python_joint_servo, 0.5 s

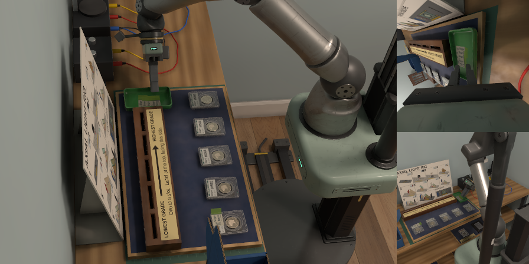R joints 9 43 -28 96 52 83 -61, 518 -119 871, 0 67 -74, 0 -74 -67, 14. Torso joints 447. Camera 642 1015 2043, -15 -63 -76, -99 14 7
arm.servo_j([0.157, 0.744, -0.496, 1.682, 0.910, 1.444, -1.057])
arm.gripper.move(0.014)
torso.move(0.447)

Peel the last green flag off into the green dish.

arm.servo_j([0.045, 0.587, -0.481, 1.852, 0.907, 1.363, -0.993])
